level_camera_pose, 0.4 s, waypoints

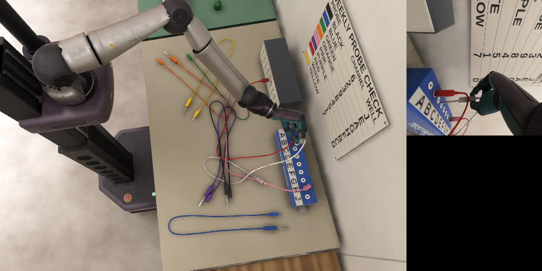R 283 1012 333, 37 52 -77, 92 -34 21, 1, tips 8 35 124, 17 57 127, 7 45 62, -10 43 56, -22 42 51. Base. Camera 1168, -5 94 33, 100 5 0
R571753333537552423592466521001t500500500i500500500m500500500r500500500l500500500 B500500500

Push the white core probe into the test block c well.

R571754333540553425590460520000t504513496i502486495l501499501
